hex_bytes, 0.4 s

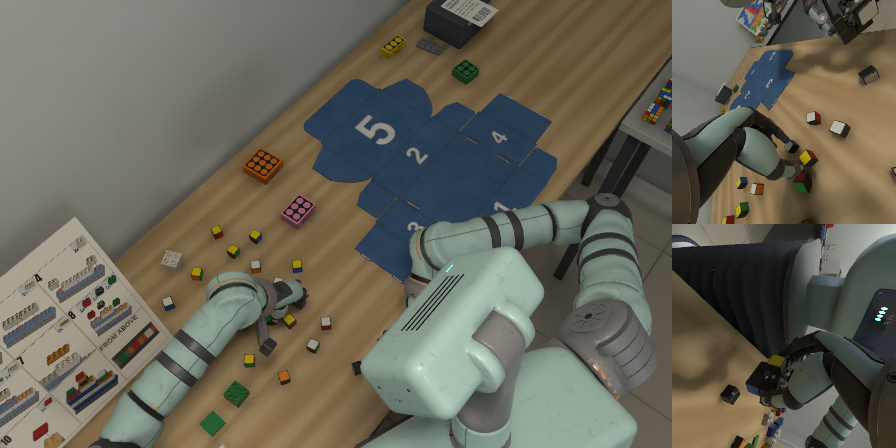R 83 1104 439, -66 70 -26, 35 -2 -94, 49, tips 12 8 104, 20 70 105, 4 70 105. L -93 1125 532, -5 100 5, -73 0 -69, 18, tips 13 -18 105, 13 -60 105, 6 -36 62. Base. Camera 1185, -1 84 54, 100 1 0

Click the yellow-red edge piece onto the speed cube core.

80080080080080080092C7F47B685A80183A81A8058348197E280880080580B7FDC70800800800800800800800800800800800800
